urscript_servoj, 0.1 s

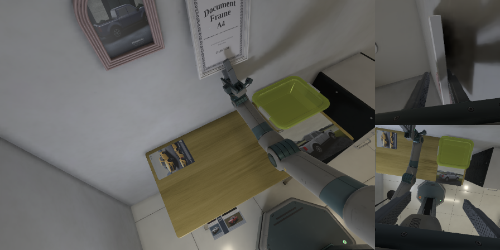R joints 159 15 -116 77 -26 104 -125, 438 -67 1611, 0 0 -100, 0 -100 0, 128. L joints 43 -9 1 45 11 82 -98, 773 210 1272, 22 29 93, 97 0 -23, 40. Torso joints 855. Camera 236 566 1787, 53 -15 -83, -43 -89 -11
servoj([2.7741, 0.2541, -2.0301, 1.3484, -0.4573, 1.8193, -2.1855]) # right
rq_move(0) # right
servoj([0.7430, -0.1579, 0.0191, 0.7817, 0.1882, 1.4248, -1.7167]) # left
rq_move(176) # left
set_torso([0.855])

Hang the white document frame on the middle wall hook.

servoj([0.7338, -0.1580, 0.0187, 0.7938, 0.1872, 1.4128, -1.7196]) # left
rq_move(126) # left
